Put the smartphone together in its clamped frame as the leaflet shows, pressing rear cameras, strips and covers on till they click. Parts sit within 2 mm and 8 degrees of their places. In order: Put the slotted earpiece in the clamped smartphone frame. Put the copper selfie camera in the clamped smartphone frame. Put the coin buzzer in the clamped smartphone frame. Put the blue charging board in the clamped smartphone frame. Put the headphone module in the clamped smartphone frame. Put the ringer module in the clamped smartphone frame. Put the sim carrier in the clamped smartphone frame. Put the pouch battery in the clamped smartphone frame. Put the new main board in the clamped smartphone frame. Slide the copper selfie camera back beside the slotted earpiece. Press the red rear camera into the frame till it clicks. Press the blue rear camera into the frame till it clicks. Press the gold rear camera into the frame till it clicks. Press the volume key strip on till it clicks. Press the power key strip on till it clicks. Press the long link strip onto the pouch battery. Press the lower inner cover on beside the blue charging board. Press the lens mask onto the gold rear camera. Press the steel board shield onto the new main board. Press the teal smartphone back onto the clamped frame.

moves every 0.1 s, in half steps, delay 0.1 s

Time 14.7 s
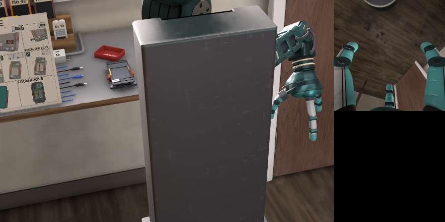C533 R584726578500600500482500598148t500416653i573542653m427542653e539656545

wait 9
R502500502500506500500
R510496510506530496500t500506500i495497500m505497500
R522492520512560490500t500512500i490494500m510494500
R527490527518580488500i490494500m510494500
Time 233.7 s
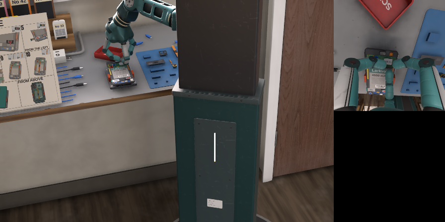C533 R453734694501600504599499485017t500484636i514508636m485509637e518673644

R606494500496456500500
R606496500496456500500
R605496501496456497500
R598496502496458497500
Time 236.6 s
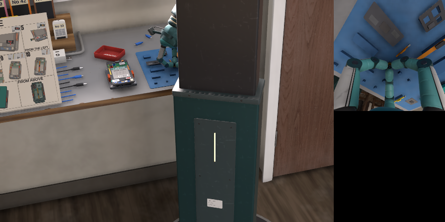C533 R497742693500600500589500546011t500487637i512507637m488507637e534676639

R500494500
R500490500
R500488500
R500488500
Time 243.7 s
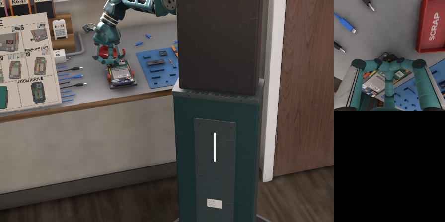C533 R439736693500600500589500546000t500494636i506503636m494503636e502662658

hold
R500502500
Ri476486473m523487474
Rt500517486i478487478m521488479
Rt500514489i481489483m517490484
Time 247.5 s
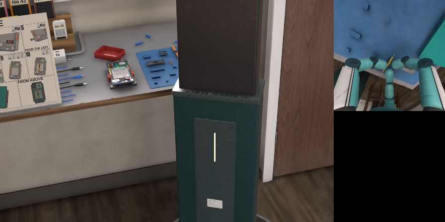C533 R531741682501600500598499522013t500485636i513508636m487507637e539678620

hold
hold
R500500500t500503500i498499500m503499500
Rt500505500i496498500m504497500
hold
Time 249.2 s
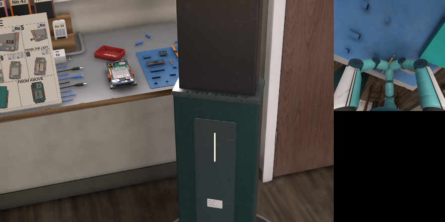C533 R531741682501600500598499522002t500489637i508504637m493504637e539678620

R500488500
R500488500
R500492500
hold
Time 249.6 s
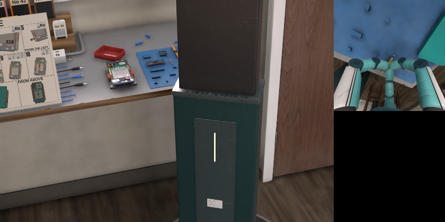C533 R531738682501600501598499522002t500489637i508504637m493504637e539678620

Ri498498498m504496496
Ri498498498m504496496
R497500499i498497498m504496496
R480496501i499497498m504496496
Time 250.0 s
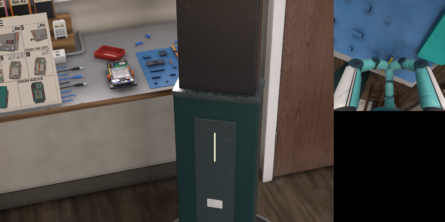C533 R531738681501600500598499522002t500489637i508504637m493504637e539678620

R457494503i499497498m504496496
R428494503i499497498m504496496
R405496501i499497498m504496496
R389496500i499497498m504496496
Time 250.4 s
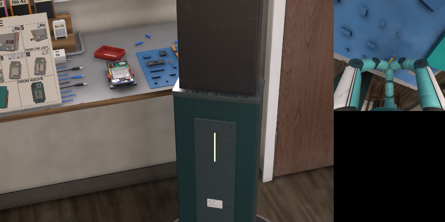C533 R517737682501600500598499522002t500489637i508504637m493504637e539678620

R380494500499498503500i499497498m504496496
R377494502i499497498m504496496
R378494501499500503500i499497498m504496496
R378494501i499497498m504496496
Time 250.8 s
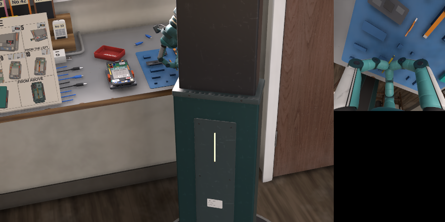C533 R492736682502600500597499522002t500489637i508504637m493504637e537678627

R378494501i499497498m504496496
R377494502i499497498m504496496
R377494502i499497498m504496496
R380494500i499497498m504496496
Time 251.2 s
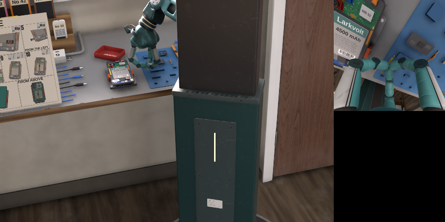C533 R466735682501600500597499522002t500489637i508504637m493504637e527676637

R385494500i499497498m504496496
R399494502i499497498m504496496
R417496502i499497498m504496496
R445502500498500501500i499497498m504496496
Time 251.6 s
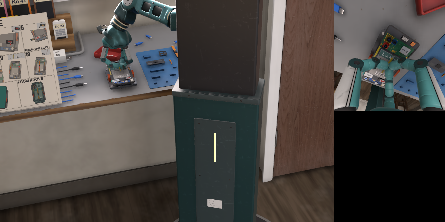C533 R447734683501600500597499522002t500489637i508504637m493504637e516672644

R467508500i499497498m504496496
Ri499497498m504496496
R497502499i499497499m504496496
Ri499497499m504496496
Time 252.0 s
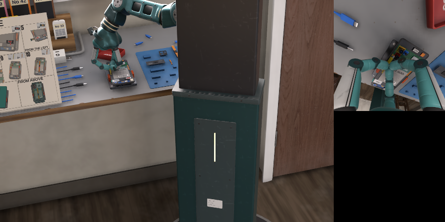C533 R441735683501600499597499522002t500489637i508504637m493504637e509669647

R500500500i499497498m504496496
R501500502501498502500i499497498m504496496
R501504502501496502500i499497498m504496496
R500506500501494502500i499497498m504496496
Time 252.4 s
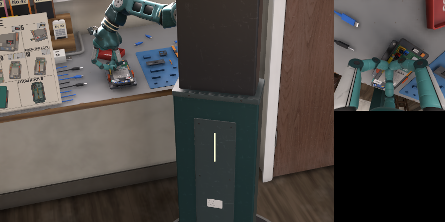C533 R441736683500600499597500524002t500489637i508504637m493504637e509669647

R498506501501494502500i499497498m504496496
R498506501i499497498m504496496
R500506500500498500500i499497498m504496496
Ri497498497m504496496
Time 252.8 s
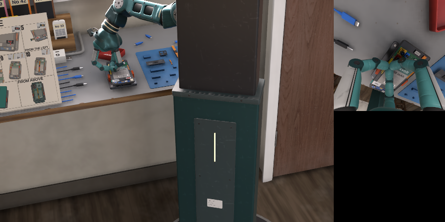C533 R440737683500600499596501526002t500490637i508505637m493504637e509669647

Ri497498498m504496497
Rt500503498i498498498m503497497
Rt500501499i499499499m501499499
Rt500499500i501500500m499500500
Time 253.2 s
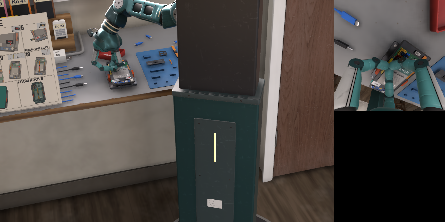C533 R440737683500600500596501527002t500490637i508505636m493504637e509669647

Rt500498500i501501500m499501500
Rt500498500i502501500m498501500
Rt500497500i503502500m497502500
Rt500496500i505503501m495503501
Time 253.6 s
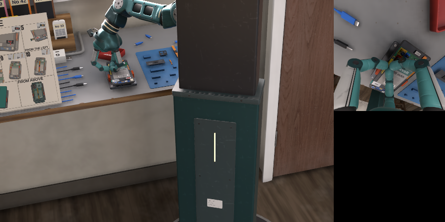C533 R440737683500600500596500527004t500487637i508505635m492504636e509669647

Rt500497500i506503501m494503501
Ri506503502m494504502
Ri506503503m493504502
hold
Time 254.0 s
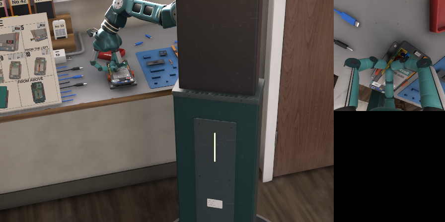C533 R440737683500600500596500527010t500484637i511507635m491505635e509669647

R502498499i505503503m493504503
R500496500i504502503m499500501
R498494501m502499500
R498490501t500499500i503501502m501499500
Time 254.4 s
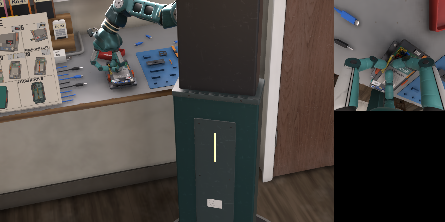C533 R441736683500600500596500527017t500484637i515509637m485508637e509669647

R500482500i501501501
R502476499i499499499
R502476499i497498498
R500480500
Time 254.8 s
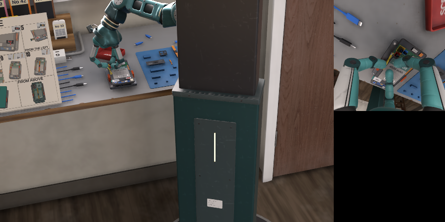C533 R441733683500600500596501527017t500484637i516509638m486508637e510669647

Rt500501500
hold
R500500500
hold
R500498500502496499500t500501499m501499499
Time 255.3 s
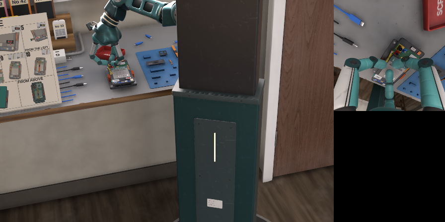C533 R441731683500600499596500527015t500484637i514508637m486508637e510669647

R499498498502478499500t500501500
R497498499500456500500
R496498500500436500500
R496496500500424500500
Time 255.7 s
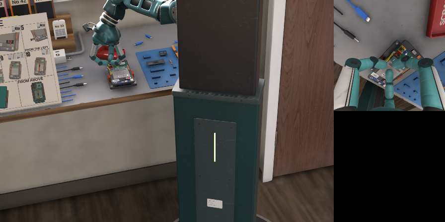C533 R440730683500600500588500547014t500485637i514508637m487507636e508668649

R495496498500418500500
R496496497500420500500
R496496497500426500500
R496496497499436498500
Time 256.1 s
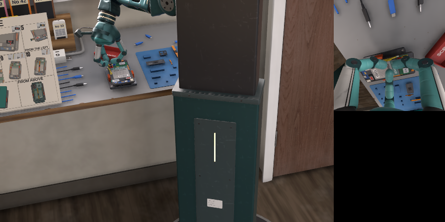C533 R439730682500600501548499588014t500485637i514508637m487507636e500662655

R497496499499450498500
R497496499500464500500
R499498498500480500500
hold
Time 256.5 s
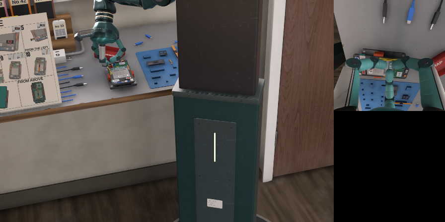C533 R439729682500600501517499599014t500485637i514508637m487507636e493655660

hold
hold
R501514502498498501500
R503526501499498503500
R503530501499498503500
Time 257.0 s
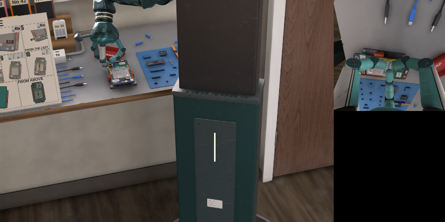C533 R439731682499600500514500599014t500485637i514508637m487507636e492653661

R501528502499498503500
R501520502
R502514499
R500508500
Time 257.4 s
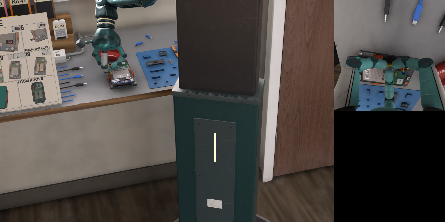C533 R439736682498600499514501599014t500485637i514508637m487507636e490651663

hold
hold
hold
Rt500505500i495497500m504498500
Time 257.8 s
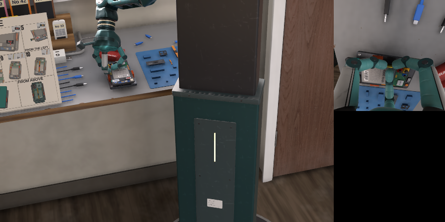C533 R439737682498600500514501599014t500486637i514508637m487507636e489650663

hold
Rt500505500
Rt500500499i495497500m504498500
Ri495497499m504498500
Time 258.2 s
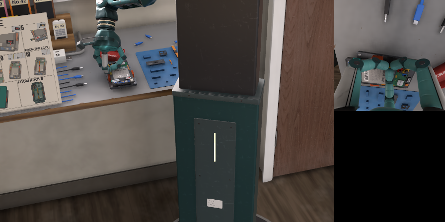C533 R439737682498600499514501599005t500490637i510506637m491505636e489650663

Rt500501500i499499499m501500500
R500502500t500503499i497498496m503498497
Ri496498496
R500500500t500503498
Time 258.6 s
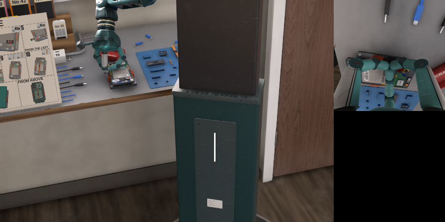C533 R439737682498600500514501599004t500490637i509505637m491505637e489650663

R500496500
R500492500
R500488500
R502486499
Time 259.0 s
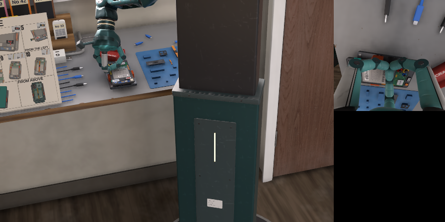C533 R439736682498600500514501599004t500490637i509505637m491505636e490651662

R502486499
hold
R500496500
hold
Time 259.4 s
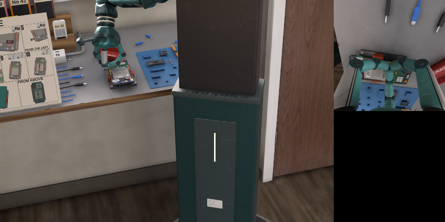C533 R439734682498600499514501599004t500490637i509505637m491505636e491653661

hold
hold
R500510500501516497500t500504497i497499498
R498518501501532497500
R498518501501532497500
